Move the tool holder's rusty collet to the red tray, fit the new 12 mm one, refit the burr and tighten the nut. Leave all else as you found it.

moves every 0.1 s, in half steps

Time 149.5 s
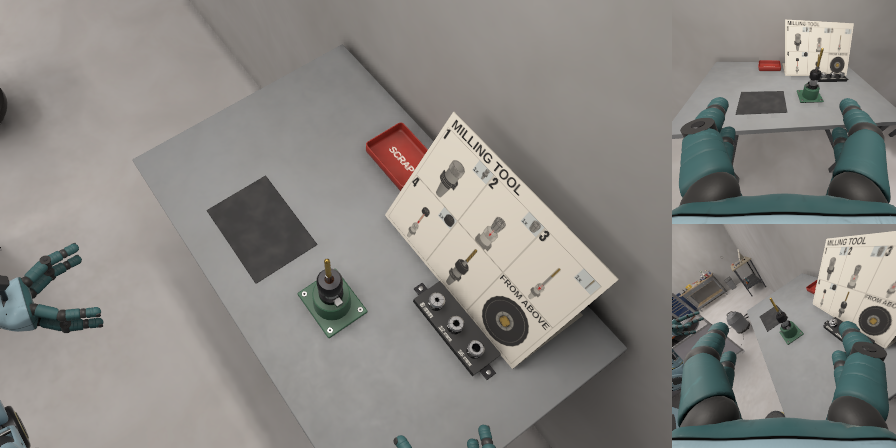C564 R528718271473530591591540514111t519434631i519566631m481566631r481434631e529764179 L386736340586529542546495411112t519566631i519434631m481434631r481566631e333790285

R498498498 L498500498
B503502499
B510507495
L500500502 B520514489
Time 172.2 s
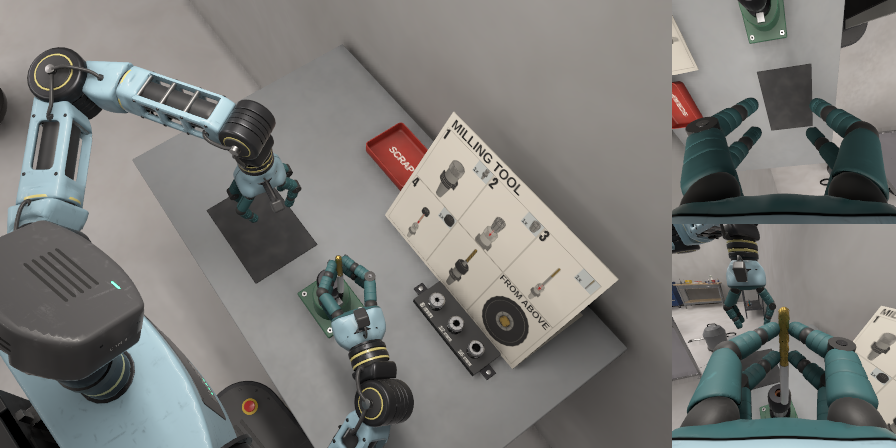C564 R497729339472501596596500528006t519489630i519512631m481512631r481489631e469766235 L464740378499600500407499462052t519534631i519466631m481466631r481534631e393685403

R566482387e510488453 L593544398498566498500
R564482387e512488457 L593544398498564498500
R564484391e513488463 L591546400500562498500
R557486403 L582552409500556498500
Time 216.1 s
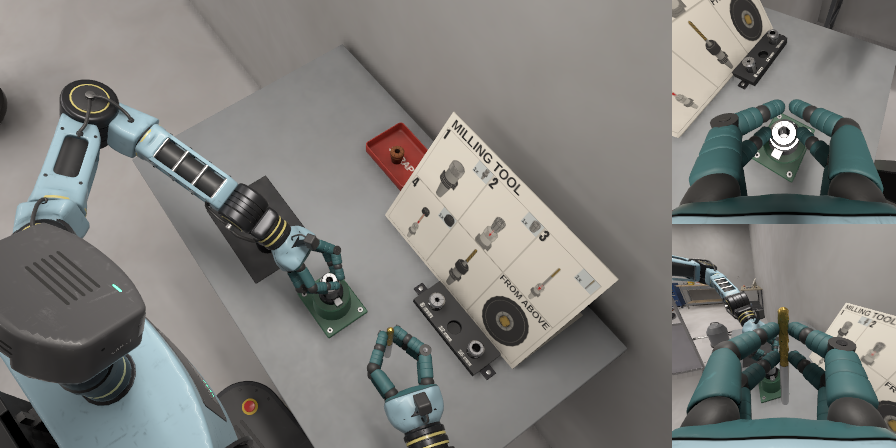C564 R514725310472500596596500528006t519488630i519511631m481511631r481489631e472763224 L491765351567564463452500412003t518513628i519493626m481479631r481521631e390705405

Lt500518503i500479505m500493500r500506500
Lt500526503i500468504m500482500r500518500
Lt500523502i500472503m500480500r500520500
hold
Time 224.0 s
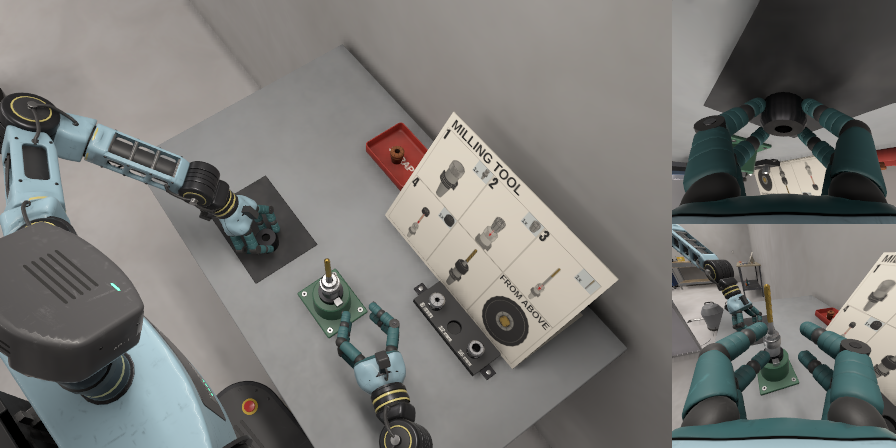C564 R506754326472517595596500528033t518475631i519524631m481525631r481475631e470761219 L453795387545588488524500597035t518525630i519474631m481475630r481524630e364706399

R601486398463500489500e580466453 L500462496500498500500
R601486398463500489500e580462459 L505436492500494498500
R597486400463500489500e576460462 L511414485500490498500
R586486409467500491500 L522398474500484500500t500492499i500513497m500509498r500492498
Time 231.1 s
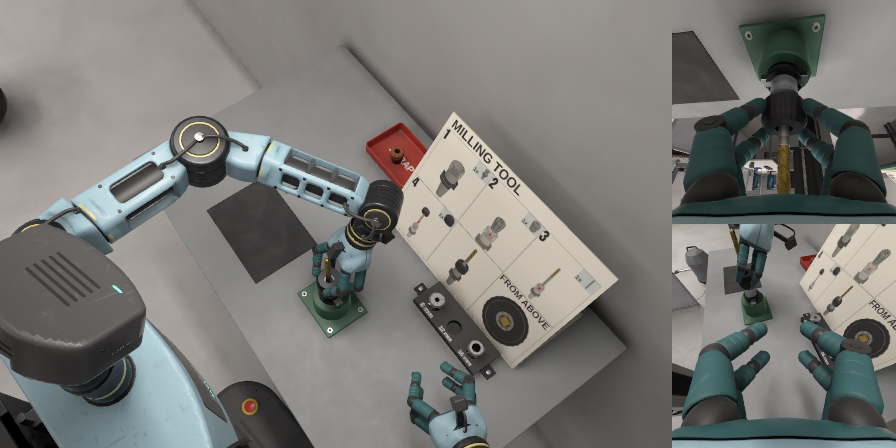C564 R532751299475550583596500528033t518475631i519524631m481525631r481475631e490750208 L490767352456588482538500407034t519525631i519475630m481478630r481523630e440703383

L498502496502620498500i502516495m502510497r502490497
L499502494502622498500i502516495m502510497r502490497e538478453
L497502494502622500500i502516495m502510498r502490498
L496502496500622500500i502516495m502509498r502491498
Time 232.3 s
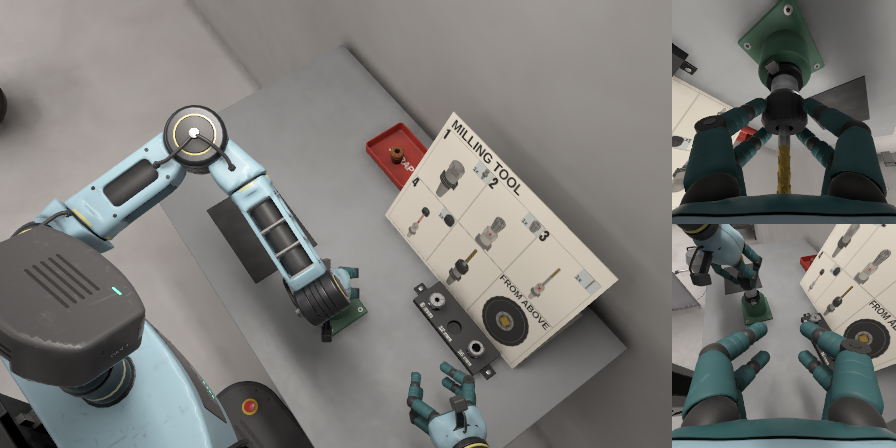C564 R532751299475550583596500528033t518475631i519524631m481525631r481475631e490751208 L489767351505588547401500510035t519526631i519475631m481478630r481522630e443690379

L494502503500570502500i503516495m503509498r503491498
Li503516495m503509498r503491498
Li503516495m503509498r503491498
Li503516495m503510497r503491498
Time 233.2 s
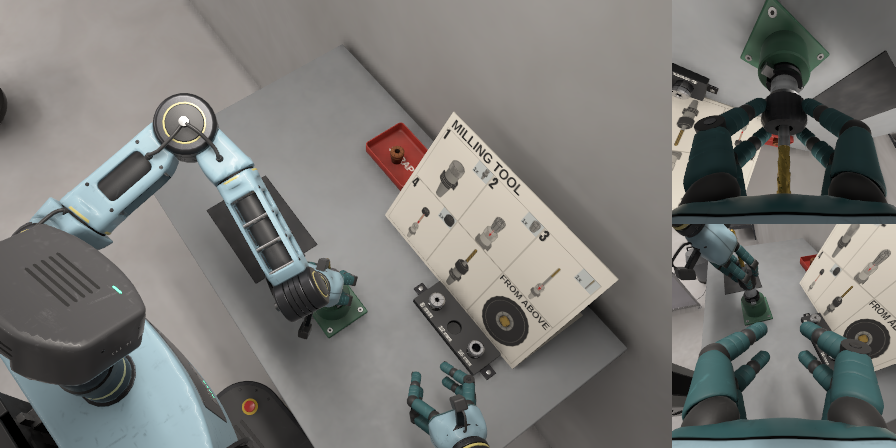C564 R532751299475550583596500528033t518475631i519524631m481525631r481475631e490751208 L489767351516588544406500533035t518525631i519475630m481478630r481522630e439687383

L500504502500498500500t500501500i500499500m500499500r500501500
L500504502500492500500t500503500i500497500m500497500r500503500
L500502502500484500500t500505500i500495500m500495500r500505500
L500502502500458500500t500507500i500493500m500490500r500509500
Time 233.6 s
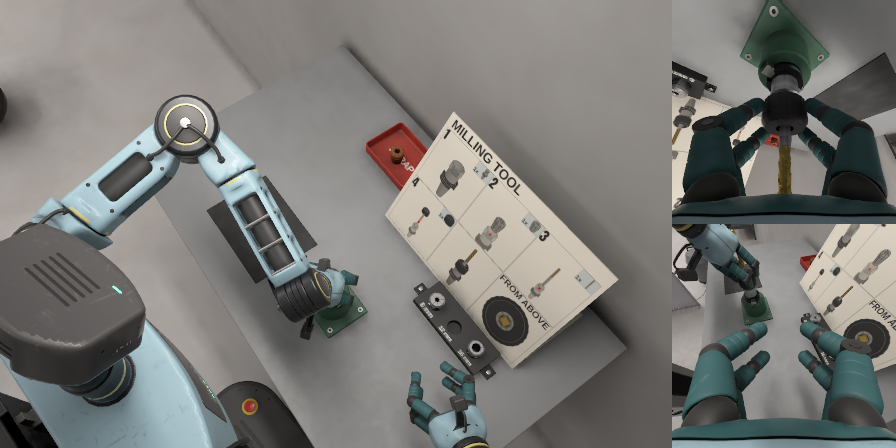C564 R532751299475550583596500528033t518475631i519524631m481525631r481475631e490751208 L489768351514588545404500530041t519529631i519472631m481475630r481525630e440687382

L500502502500430500500t500507500i500493500m500489501r500510501
L502500500500398500500t500503500i500497500m500494501r500508501
L502500498500378500500t500500501r500503501
L502500500500364500500
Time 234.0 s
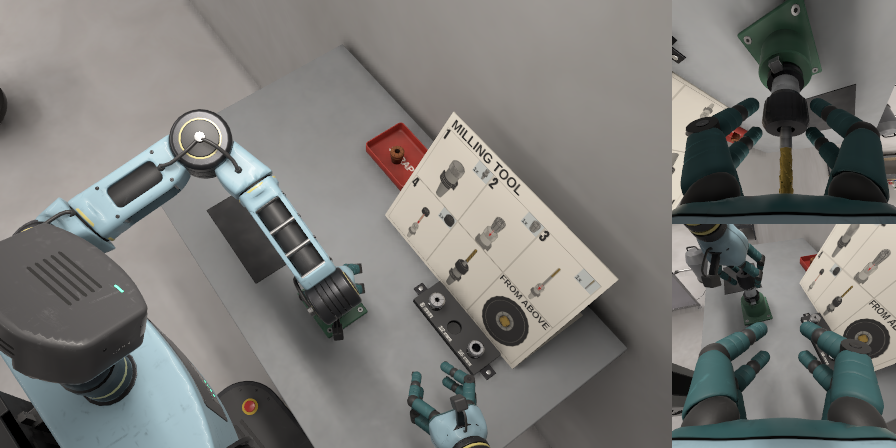C564 R532751299475550583596500528033t518475631i519524631m481525631r481475631e490751208 L490768352490588546402500480052t519534631i519466631m481467631r481534631e445692377

L502500502500360500500t500499500r500499500
L502500504500358500500
L501500506500358498500
L499502508502358500500
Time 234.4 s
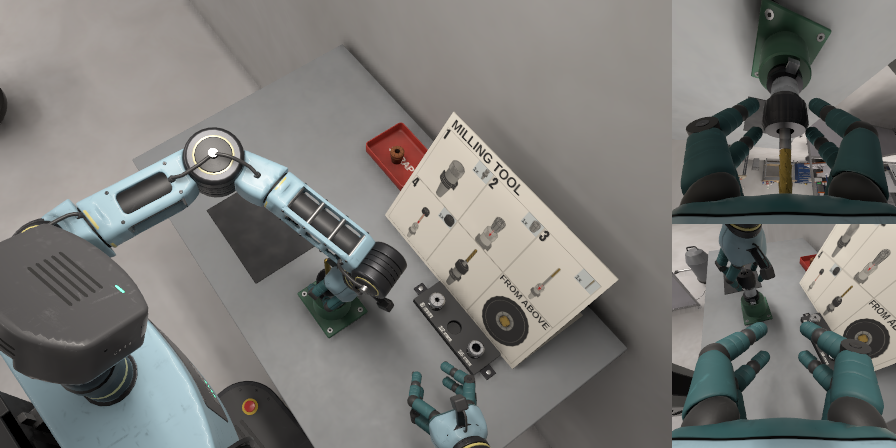C564 R532751299475550583596500528033t518475631i519524631m481525631r481475631e490751208 L490768352460588524449499414050t519533631i519467631m481467631r481534631e447699374

L497502508500358500500
L495502508500358500500
L495500508500358500500
L495500508500358500500e438508567
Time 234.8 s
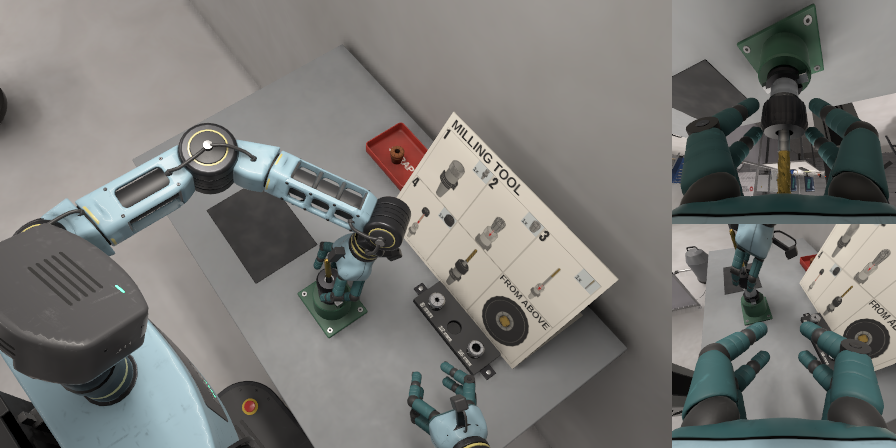C564 R532751299475550583596500528033t518475631i519524631m481525631r481475631e490751208 L490769352455588487528500404050t519533631i519467631m481467631r481533631e442703381

L493500507500358500500e425502574
L492500505500356500500
L492498505500356500500
L490498503498356500500
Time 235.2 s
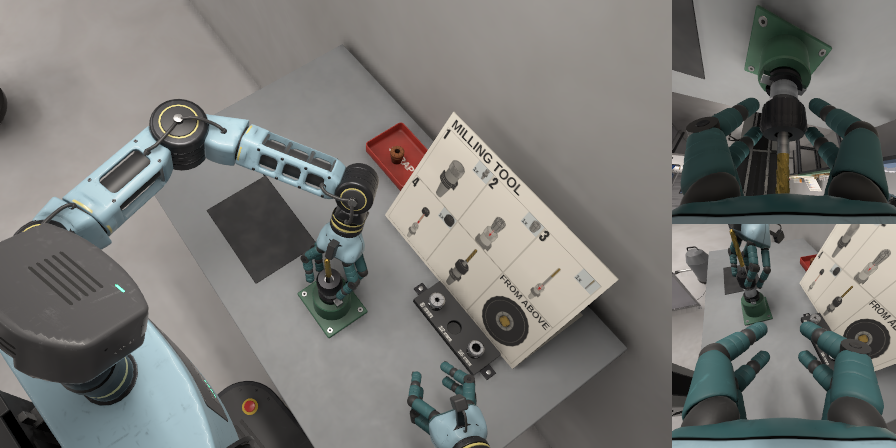C564 R532751299475550583596500528033t518475631i519524631m481525631r481475631e490751208 L490769352479589459590500456050t519533631i519467631m481467631r481533631e428703393

L490498501498358500500
L488498499498358498500
L488498497498358498500
L490498495498358498500e434454520
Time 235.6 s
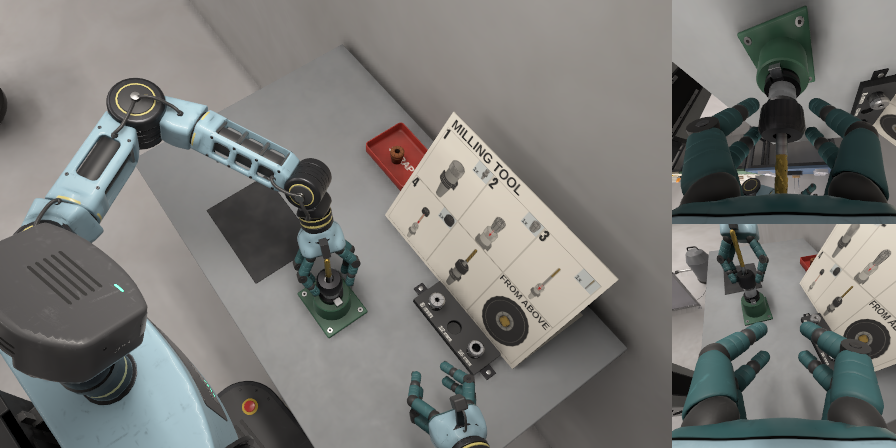C564 R532751299475550583596500528033t518475631i519524631m481525631r481475631e490751208 L489769353517589458593500537050t519533631i519467631m481467631r481533631e411700402

L491498491496362498500e459456510
L491498489496362498500e482484504
L493498487496362498500e504512500
L497498490496370498500e529530494
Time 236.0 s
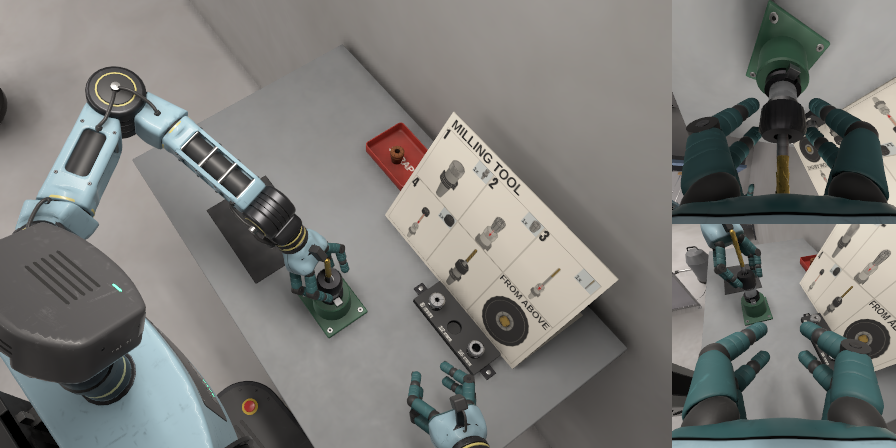C564 R532751299475550583596500528033t518475631i519524631m481525631r481475631e490750208 L488770352542589483539500592050t519533631i519467631m481467631r481533631e406696403

Re502500500 L501496494498386496500e545528488
L502496496500422496500
hold
L498498500500484498500
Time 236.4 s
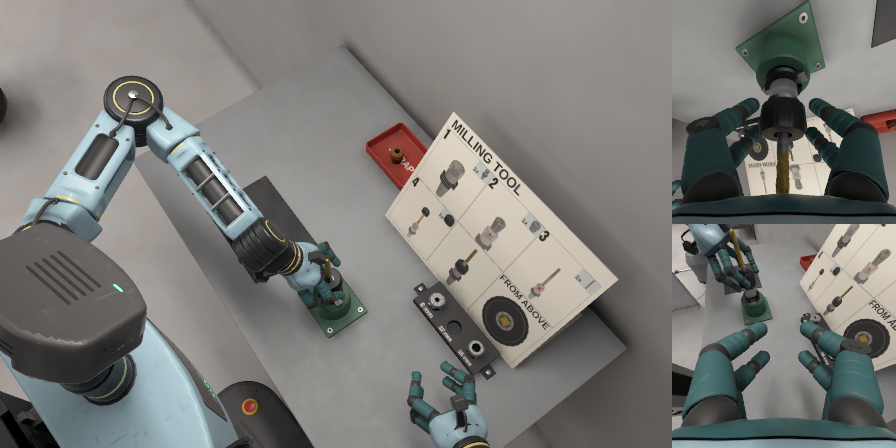C564 R532751299475550583596500528033t518475631i519524631m481525631r481475631e490750208 L489769352546589505490500600050t519533631i519467631m481467631r481533631e412700401

hold
L496500500500498500500
L498500500
hold
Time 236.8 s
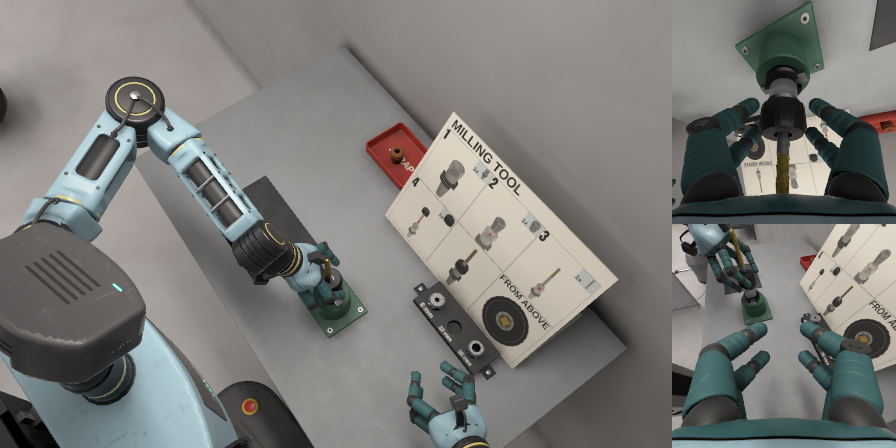C564 R532751299475550583596500528033t518475631i519524631m481525631r481475631e490750208 L489769352547588507486500599050t519533631i519467631m481467631r481533631e412700401

Lt500490500i500510500m500511500r500489500
L498500500500502500500t500488500i500512500m500512500r500488500
L496500500500504500500t500492500i500508500m500508500r500492500
L496500502500506500500t500494498i500512497m500511497r500489497
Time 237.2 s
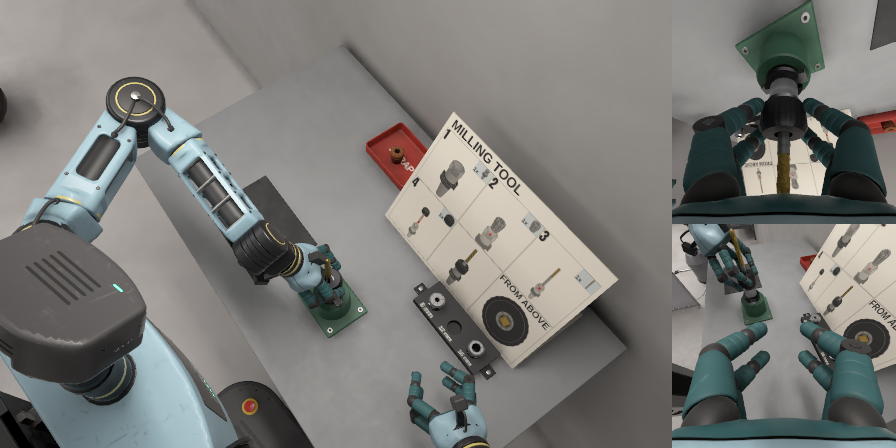C564 R532751299475550583596500528033t518475631i519524631m481525631r481475631e490750208 L489769352546588506487500599039t519527631i519472631m481474631r481525631e412700401

L498500502500522500500t500482493i500530488m500528488r500474488
L498500504500554500500t500476490i500538482m500535482r500466483
Re502500502 L495500506500586500500t500474489i500541479m500538480r500464481e459476512
L495498508500606498500t499472487i500544475m500539477r500462478
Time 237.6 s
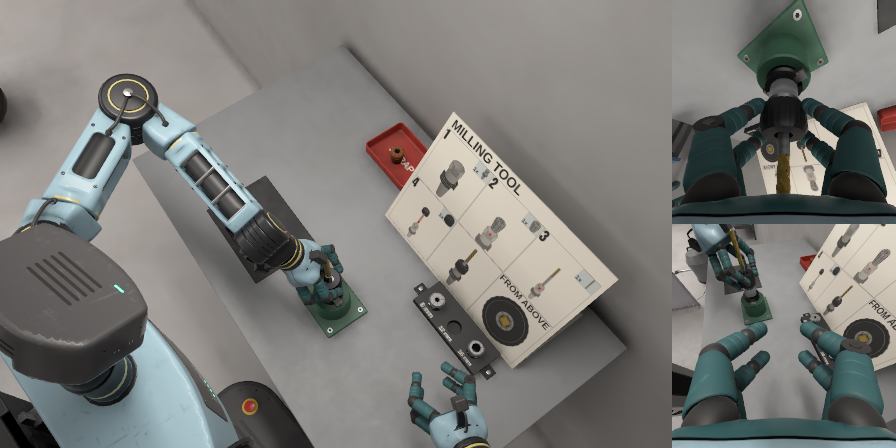C564 R532751299475550583596500528033t518475631i519524631m481525631r481475631e490750208 L489770352545589495512500599035t519525630i519473630m481478630r481522630e408698402

L497498508498616498500t499471487i500546473m500540476r500461477
L499498508498618498500
L501498508498620496500
L501498508498620496500
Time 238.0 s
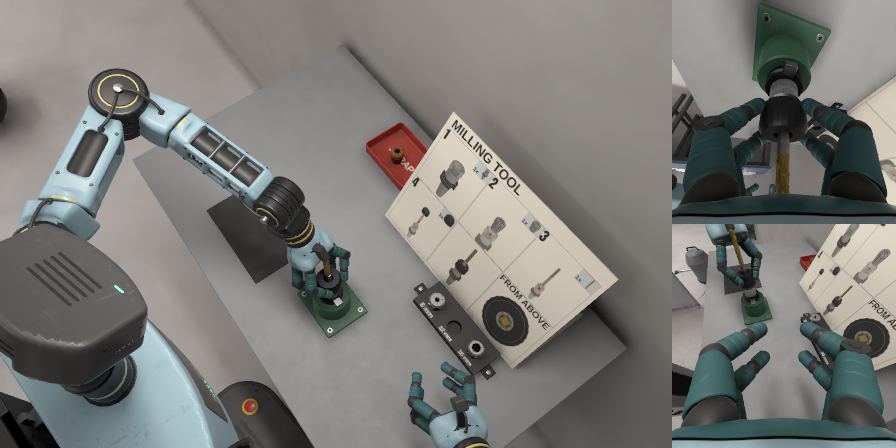C564 R532751299475550583596500528033t518475631i519524631m481525631r481475631e490750208 L489770352531589468571501571035t519525629i519474630m481478630r481521630e406697403

L501498506496620496500
L503498506496622498500
L504498504496622498500
L504498504496622498500
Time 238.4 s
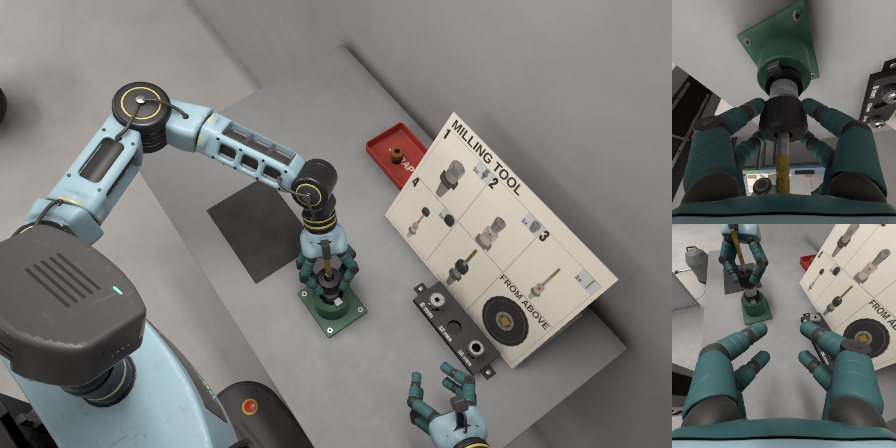C564 R532751299476550583596500528033t518475631i519524631m481525631r481475631e490750208 L489770352503589454600501509035t519525629i519474630m481478630r481521630e416702400

L504498502498620498500
L504498502498620500500
L504498500498620500500
L504498500498620500500
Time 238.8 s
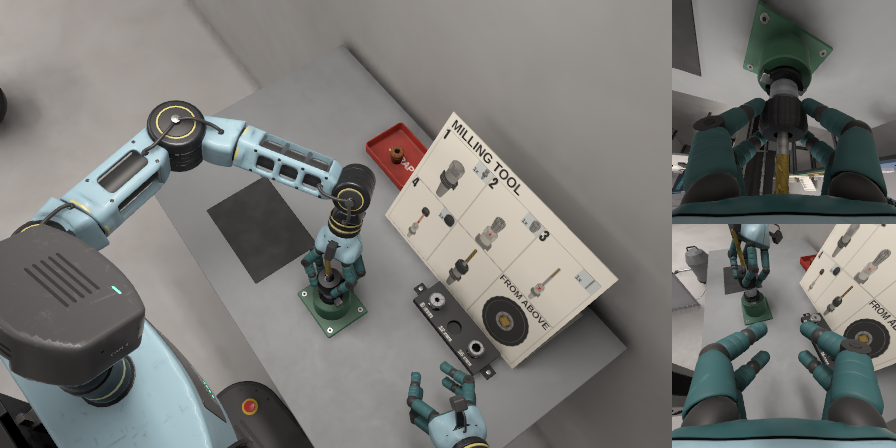C564 R532751299476550583596500528033t518475631i519524631m481525631r481475631e490750208 L489770352473589462582500443035t519525629i519474630m481478630r481521630e431705391

L504498498498620500500
L502498498500622500500e568486432
L502498496500622502500
L502498496500622502500
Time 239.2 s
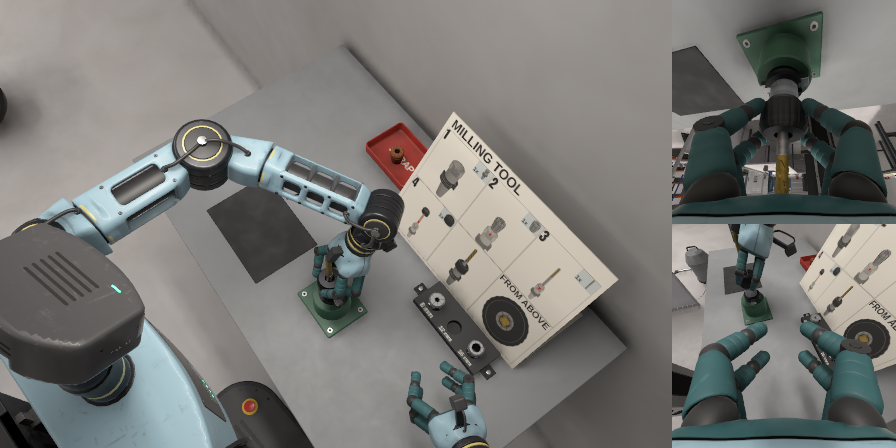C564 R532751299475550583596500528033t518475631i519524631m481525631r481475631e490750208 L489770352456589487527500404035t519525629i519474630m481478630r481521630e442703380

L500498496502620502500
L500498496502620502500
L498498496502622502500
L496498496502622502500
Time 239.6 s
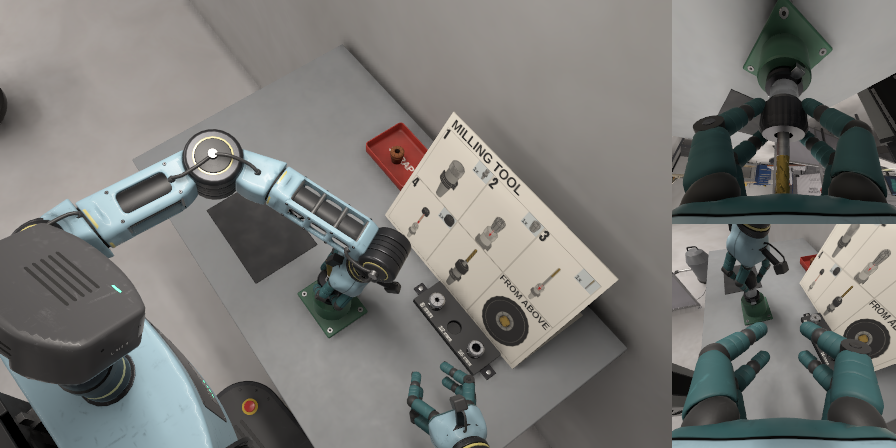C564 R532751299475550583596500528033t518475631i519524631m481525631r481475631e490750208 L489770352458589519459500409035t519525629i519474630m481478630r481521630e447700375

L496498498502622502500
L494498497502622502500
L494498497502620502500
L492498499502620500500t499473489i500544475m500537479r500464480
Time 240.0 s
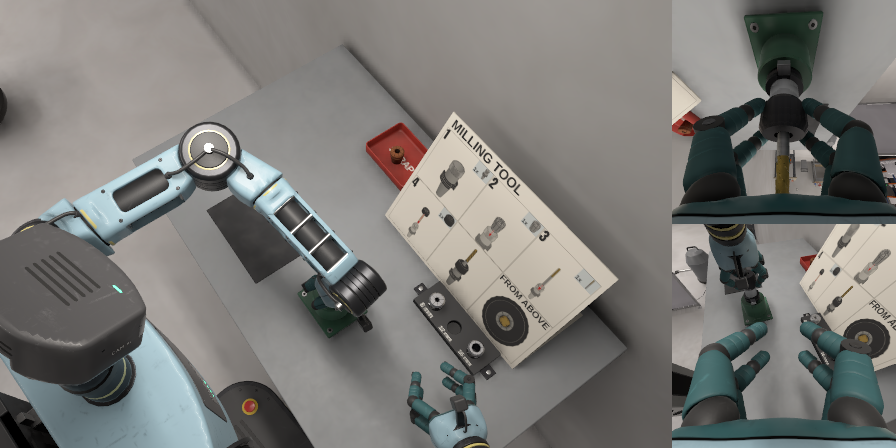C564 R532751299475550583596500528033t518475631i519524631m481525631r481475631e490750208 L489770351477589540414500449035t519525629i519474630m481478630r481521630e446695376

L492498499502618500500m500538478
L492498499502616500500t499471487i500545472m500539476r500462477
L492498499502598500500
L494498499502562500500i500545473
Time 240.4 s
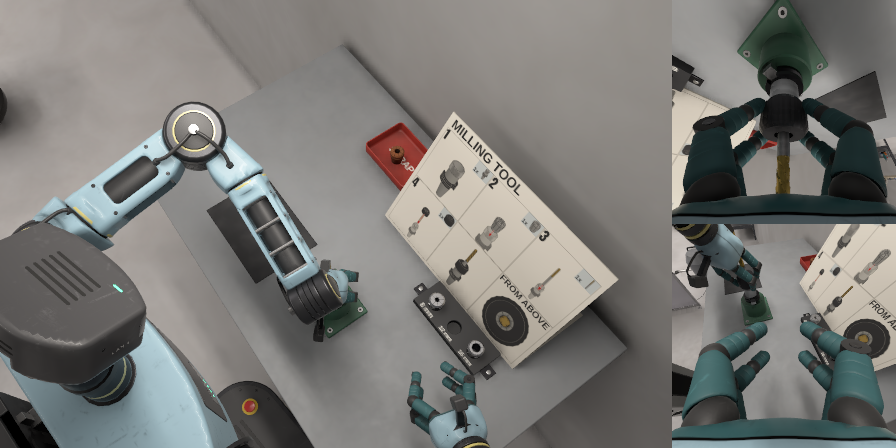C564 R532751299475550583596500528033t518475631i519524631m481525631r481475631e490750208 L489770352510589545402501521035t519525629i519474630m481478630r481521630e441689382

hold
Lt499475491i501540479m501534482r501467483
L498498500502502500500t499480494i501534485m501527488r501474489
Lt499480493i501534484r501474488
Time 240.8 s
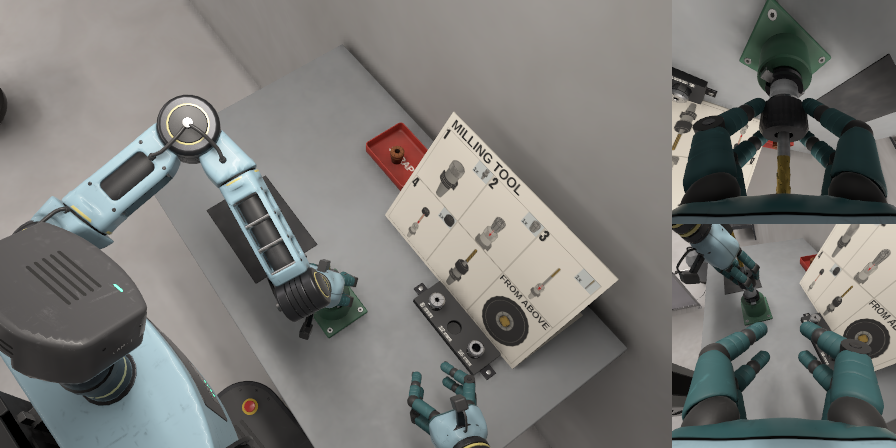C564 R532751299475550583596500528033t518475631i519524631m481525631r481475631e490750208 L489770351515589543406500533035t519526630i519474630m481478630r481522630e439688383

Li501534484r501473488
Lt499483495i501528489m501523491r501478491
Lt500493498i500511497m500509497r500491497
L498498500502494498500t500501500i500499500m500499500r500501500
L498498500502466500500t500503500i500497500m500497500r500503500
L500498500502432500500t500505500i500496500m500496500r500504500
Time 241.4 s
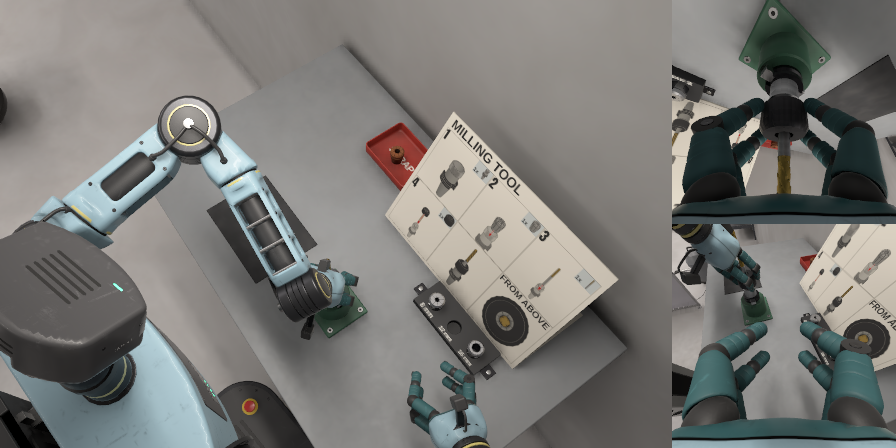C564 R532751299475550583596500528033t518475631i519524631m481525631r481475631e490750208 L489770352513589545404500528040t519528630i519472630m481476630r481524630e440689382

L502498498500398500500t500506500i500494500m500492500r500509500
L504500498500376500500t499506501m500492500r500510500
L504500500500364500500t499502501i500498501m500494501r500507501
L502500502502360500500r500503501
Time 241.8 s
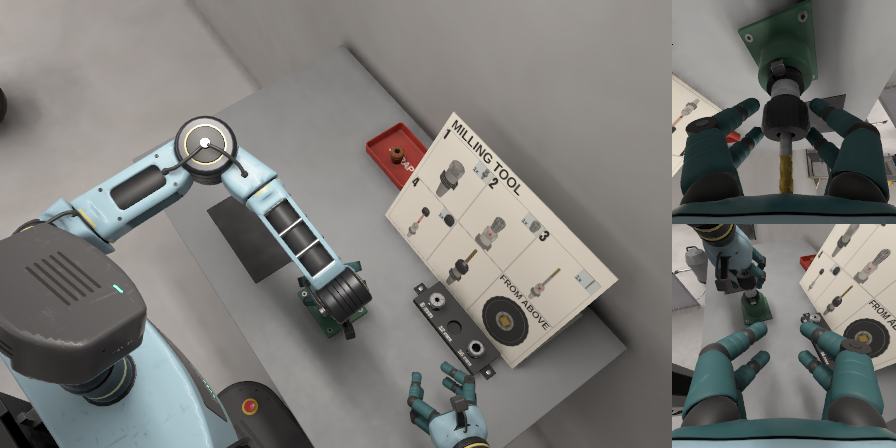C564 R532751299475550583596500528033t518475631i519524631m481525631r481475631e490750208 L490770352483589543407499464051t519534630i519467630m481468630r481533630e446695376

L500498504502360500500
L499498506502358500500r500499500
L499500506500358500500
L499500508500358500500
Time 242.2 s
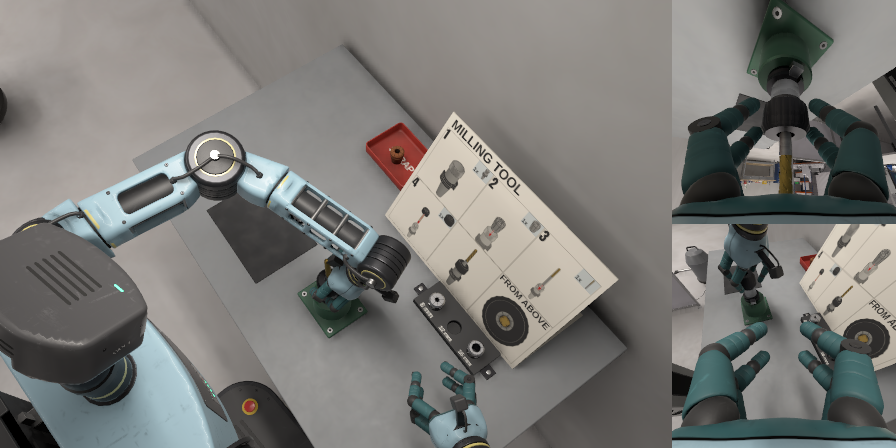C564 R532751299475550583596500528033t518475631i519524631m481525631r481475631e490750208 L490770352456588517463500407050t518533631i519467631m481467631r481533631e447701375

L497500508500358500500
L495498510500358500500
L493498507500358500500e440508567
L493498507500358500500
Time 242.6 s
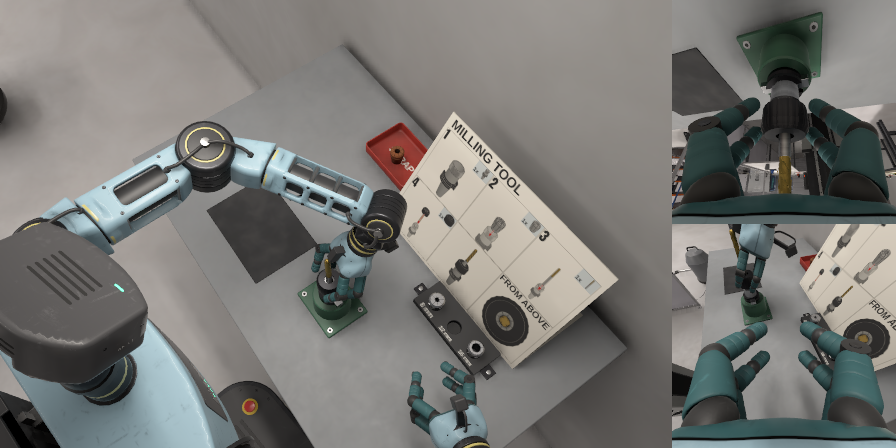C564 R532751299475550583596500528033t518475631i519524631m481525631r481475631e490750208 L490770352458588480543500410050t518533631i519467631m481467631r481533631e440705383

L492498505500356500500
L492498505500356500500
L490498503500356500500
L490498501498356500500
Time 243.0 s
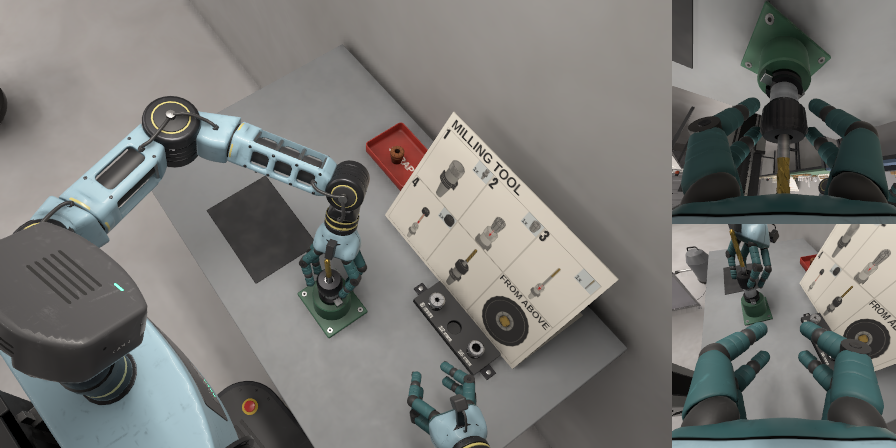C564 R532751299475550583596500528033t518475631i519524631m481525631r481475631e490750208 L490770352487589456596500471050t518533631i519467631m481467631r481533631e424704395

L490498499498358500500e395474549
L488498497498358498500
L490496495498360498500
L491496493496362498500
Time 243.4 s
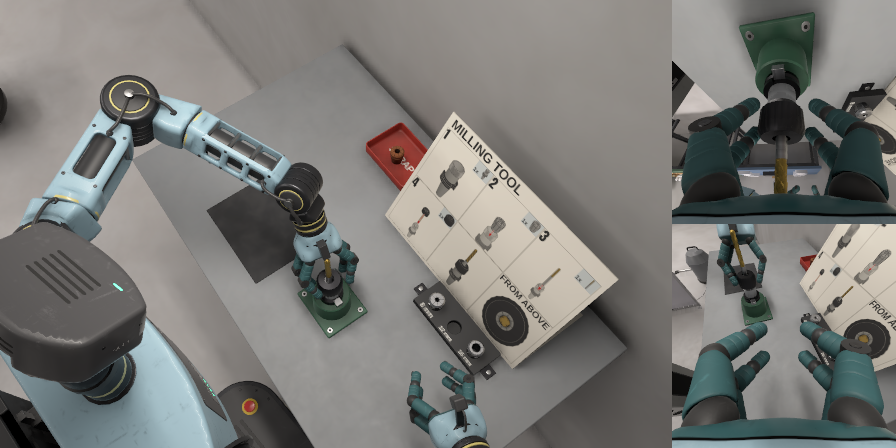C564 R532751299475550583596500528033t518475631i519524631m481525631r481475631e490751208 L489770353524589462586499551050t518533631i519467631m481467631r481533631e409699402

L491496491496364498500
L491498489496364500500
L495496490498370498500
L499496492498380496500
